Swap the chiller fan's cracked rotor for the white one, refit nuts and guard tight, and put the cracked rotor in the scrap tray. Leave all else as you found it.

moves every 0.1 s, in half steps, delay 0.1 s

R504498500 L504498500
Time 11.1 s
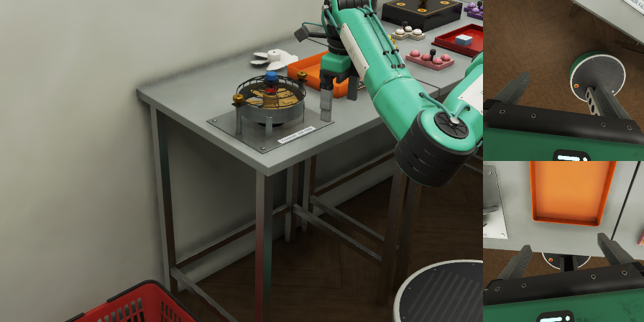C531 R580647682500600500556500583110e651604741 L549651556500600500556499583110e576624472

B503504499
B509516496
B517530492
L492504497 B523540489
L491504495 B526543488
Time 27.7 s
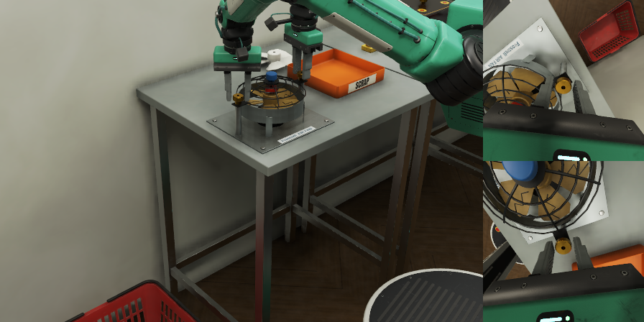C531 R537671648500600500450500586033e606614711 L495671611500600500400500505033e523570534

L502498502500500500500
hold
hold
hold
R504498499500548500500 L504496499500546500500
R504498499500594500500e500490498 L504496499500594500500
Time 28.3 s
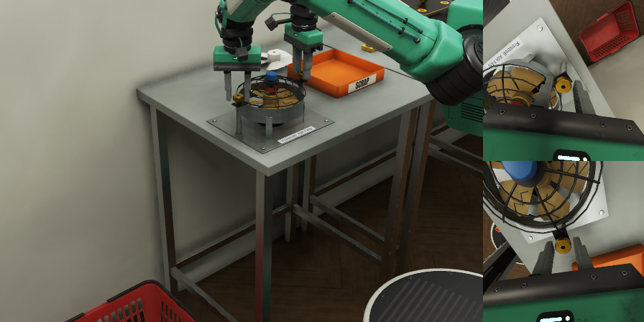C531 R538671648500600500453500588033e606613711 L495671611500600500400500508033e522571534

R502498500500612500500 L502498500500612500500
R502498500500614500500 L502498500502614500500
R502498502500614500500 L502498500502614500500e483538482
R504498501500614500500 L504498499500614500500
R504498499500614500500 L504498501500614500500
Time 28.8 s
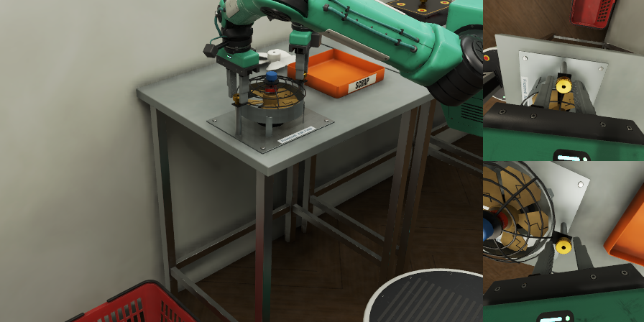C531 R538671648500600500551500586033e606610711 L495671611500600500455500590033e519580528

R502498502500614500500 L502496502500614500500
R502498502500614500500e499484496 L502498500500614500500
R502498500500614500500 L502498500502614500500
R504498499500614500500 L504498499502614500500e491526491
R504498499502614500500 L502496500500614502500
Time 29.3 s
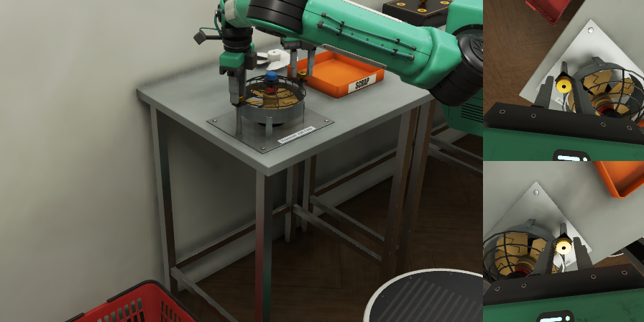C531 R538671648500600500600500499033e606607710 L495671611501600500555499583033e516586525

R502496502502614500500 L502498500500614502500
R502498500500614500500 L504498501500614500500e497502507
R502500500500614500500 L504498501500614500500
R504498501500614502500 L502496502500614500500
R504498501500614502500 L502498500500614500500e499500506
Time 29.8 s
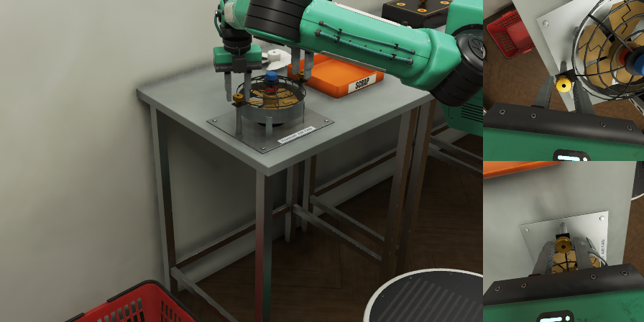C531 R537671648500600500549500413033e607603709 L495671611500600500600500494033e516588524

R502498500500614500500 L502498500500614500500
R504498499500614500500e496480488 L504496501500614502500
R502498502500614500500 L502498500502614500500e501496506
R502496500500614500500 L502498500500614500500
R504498501500606500500 L502496502500606502500
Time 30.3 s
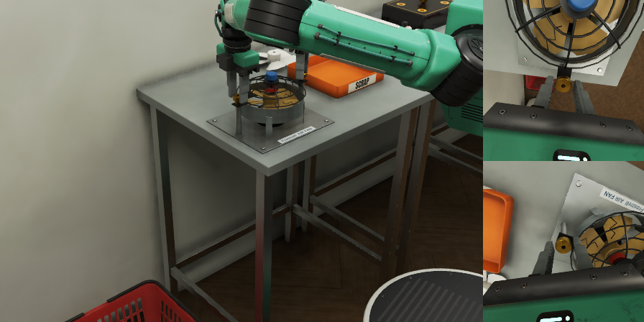C531 R537671648500600500449500414033e607597707 L495672611500600500544500410033e516587525

R504498499500568500500 L504498499500568500500
hold
R502498500
R502498502500500500467 L502498502500500500467
hold
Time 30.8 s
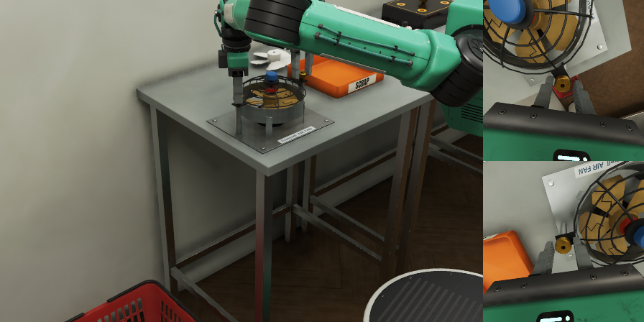C531 R538671648500600500419500441033e607595707 L495671611500600500506500400032e516588525

L504498497
hold
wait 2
R504498499500454500500 L504498499500452500500
R504498499500406500500 L504498499500406500500
R504498499500386500500e497520505 L504498499500386500500
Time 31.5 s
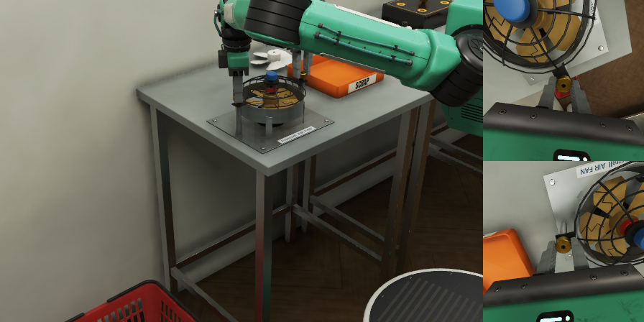C531 R537671648500600500434500425025e607598707 L495671611500600500528500404025e516586525

R504498499500386500500 L504498499498386500500
R504498499500386500500 L504498499498386500500
R504498499498386500500 L504498499498386500500
R504498501498386500500 L504498499498386500500
R504498501498386500500 L504498499498386500500e505484518
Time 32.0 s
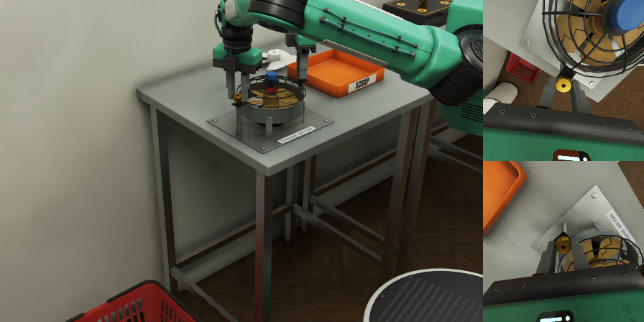C531 R537671648500600500532500405025e606603709 L495671611500600501597500476025e519579528

R504498501498386500500 L504498499498386500500
R504498501498386500500 L502498500498386500500
R502498502498386500500e498514502 L502498500500386500500e505486518
R502498502500386500500 L502498500500386500500e501496510
R502498502500386500500 L502498500500386500500e497504505
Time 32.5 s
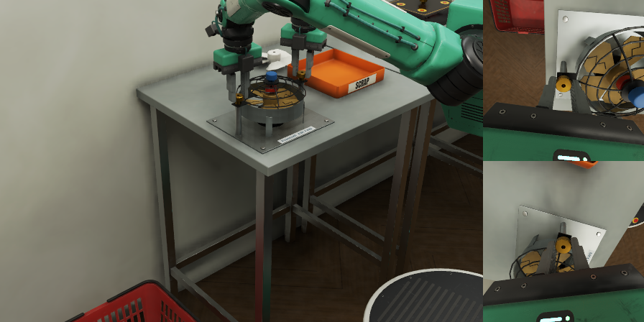C531 R538671648500600500598500480025e606607710 L495671611500600500570500572025e520575531

R502496502500386500500 L502498500500386500500e497504505
R502498502500386500500 L502498500500386500500e497506505
R502498502500386500500 L502498500498386500500e497504505
R502498502500386500500 L502498500498386498500e499498510
R502496502500386500500 L502498500500386500500e499502506
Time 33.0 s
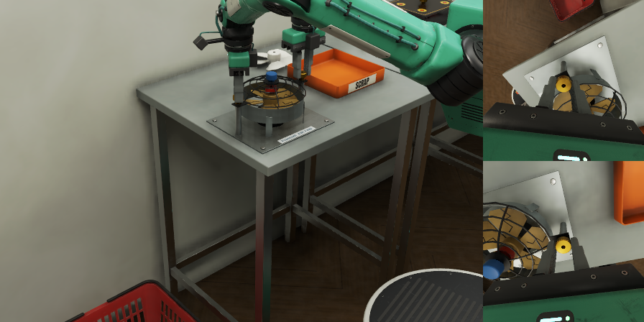C531 R538671648500600500566500575025e606610711 L495671611500600500473500596025e520575531

R500496502500386500500 L502498498498386500500e499502506
R500496502500386500500 L502498498498386500500e497504505
R500496502500386500500 L502498498498386500500
R500496500500394500500 L502500498498392500500
R500498500498432502500 L504500497498432500500
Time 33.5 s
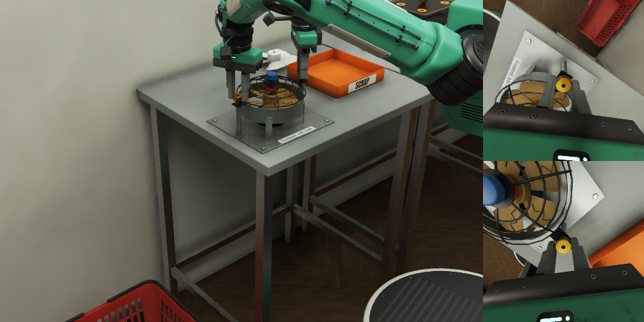C531 R538670648501600500469500595025e606613711 L495671611500600501403500526025e522573532

R500498500498474502510 L504500497498474500510
R500498500500496500508 L504500497498496498508
R502498500
hold
hold
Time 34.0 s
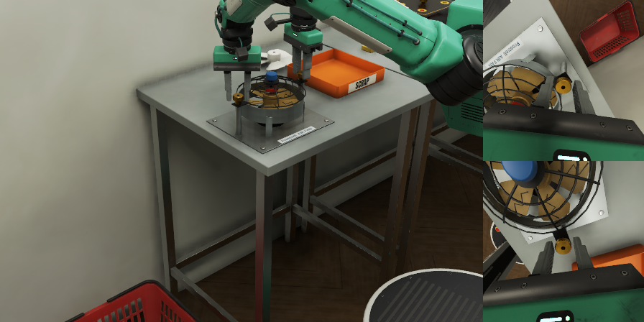C531 R537670648501600500450500587033e606613711 L495671611500600500400500505032e522572533

hold
hold
hold
R502498500500546500500 L502496500500546502500e488522490
R504498499500594500500 L502496500502594502500
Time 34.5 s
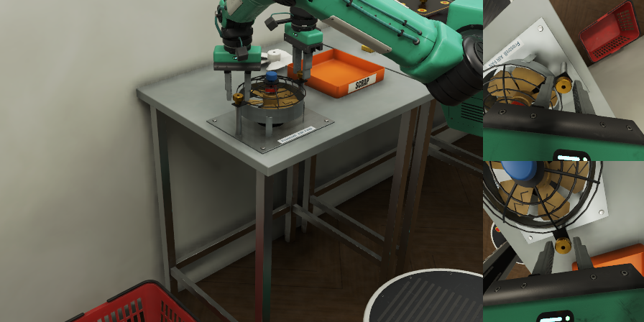C531 R538670648501600500461500592033e606613711 L495671611500600500402500517033e521573532

R504498499500612502500 L502498500502612500500
R502498500500614502500 L502498500500614500500
R502498502500614500500e497486494 L502496502500614500500
R502498502500614500500 L504498501500614500500
R504498499500614500500 L502498500500614500500
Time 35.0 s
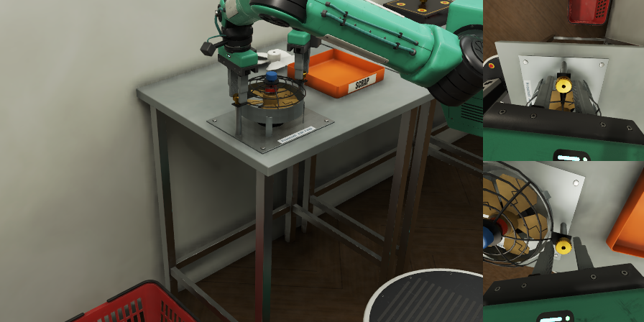C531 R537670648500600500560500580033e606610710 L495671611500600500465500594033e518581528

R504498499500614500500 L502498500500614500500
R502496502500614500500 L502496500500614500500
R502498502500614500500 L502498500502614500500e489528492
R504498499500614500500 L504498499502614500500
R504498499500614500500 L502498500500614500500
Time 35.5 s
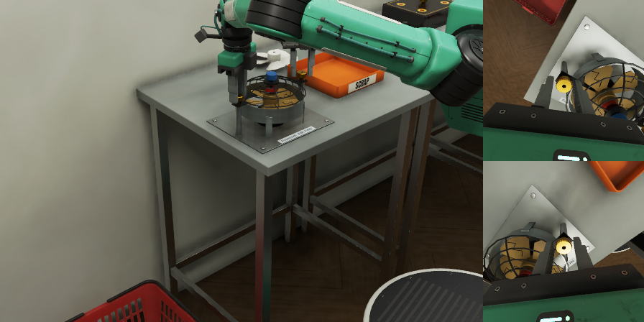C531 R538670648500600500599500488033e606607710 L495671611500600501564499577033e516587525

R504498499500614500500 L504498501500614502500e499500508
R502498502500614500500e499484494 L502498502500614502500
R502498502500614500500 L504496501500614500500
R502498500502614500500 L502498500500614500500e499498506
R504498499502614500500 L502498500500614500500
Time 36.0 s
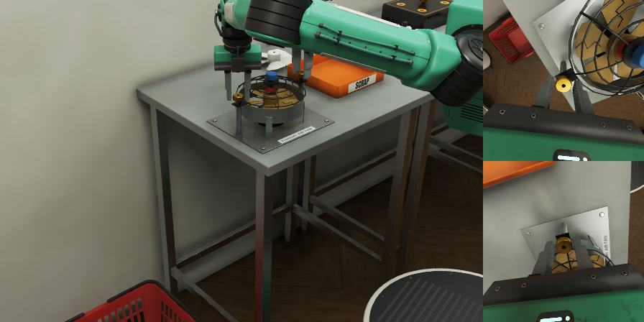C531 R537670648501600500540500408033e606602709 L495671611500600500599500483033e516587525

R504498499500614502500 L502496500500614500500
R502498502500614502500 L504498499500614500500e499502504
R502498502500614500500 L502498500502614500500e501494508
R502498500500614500500 L502498502502614502500
R504498499500606500500 L502496502500606502500
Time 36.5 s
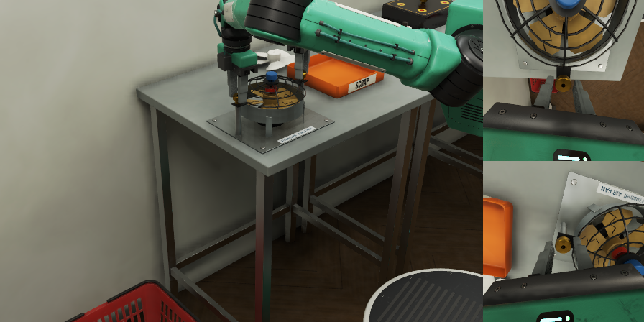C531 R538670648500600500440500420033e607598708 L495671611500600500535500406033e516587525

R504498499500568500500 L504498499500568500500e499500506
R504498499500526500500e497494494
hold
R502498502500500500467 L502496500500500500467
L502498500
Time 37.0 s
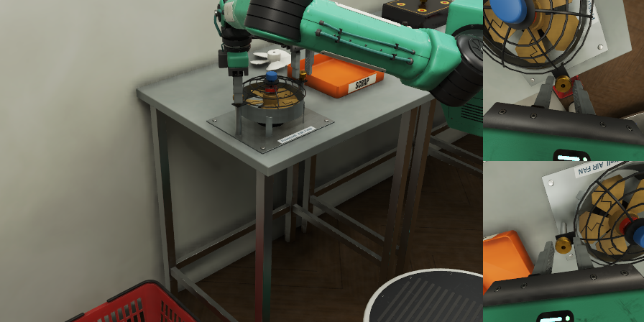C531 R538670648500600500419500441031e607595707 L495671611500600500505500400029e516587525

hold
hold
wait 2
R502498500500454500500 L504498497498452500500
R502498500500406500500 L504498499498406500500
R502498500500386500500 L504498499498388500500
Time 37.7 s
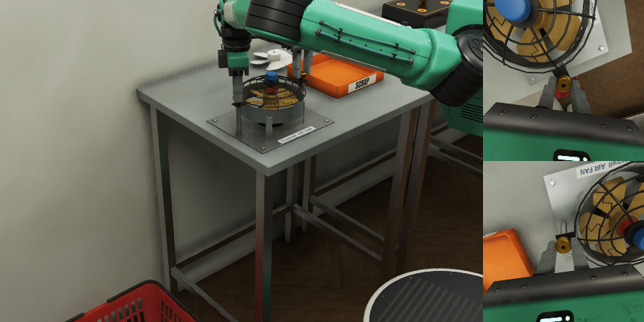C531 R538670648500600500434500425025e607598707 L495671611500600500528500404025e517585525

R502498500500386500500 L504498499498386500500e504484516
R502498500500386500500 L504498499498386500500
R502498500498386500500e499518504 L504498499498386500500
R502498500498386500500 L504498499498386498500
R502498500500386500500 L502498500498386498500
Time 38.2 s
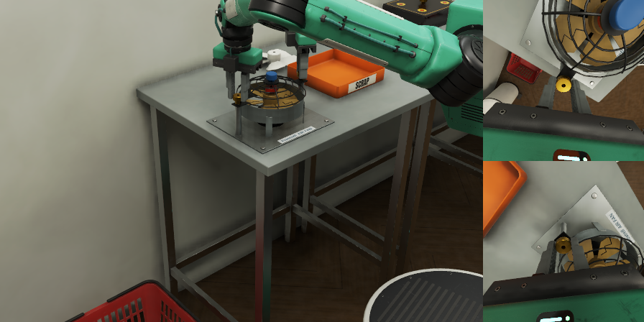C531 R538670648500600500532500405025e606602709 L495671611500600501597501475025e519579528

R502498500498386500500 L502498500498386498500
R502498502498386500500 L502498500500384500500e502490516
R502498502498386500500 L502498500500386500500e499498508
R502498502498386500500 L502500500500386500500e499498510
R502498502500386500500 L502498500500386500500e497502507
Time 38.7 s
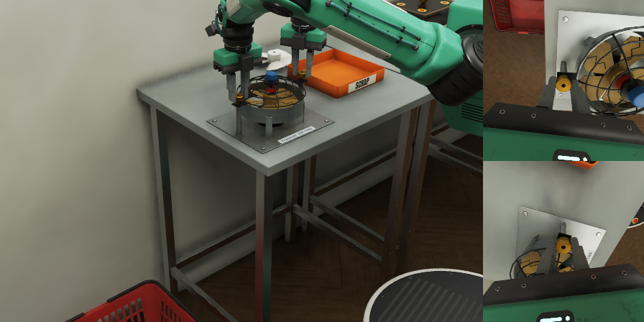C531 R538670648500600500598500480025e606607710 L495671611500600500570500571025e521575531

R502498502500386500500 L502498500500386500500e497504507
R502498502500386500500 L500498500498386500500e497506505
R502498502500386500500 L500500500498386500500e497504507
R502498502500386500500 L500498500500384500500e496506503
R502496502500386500500 L500498498498386500500e499500504
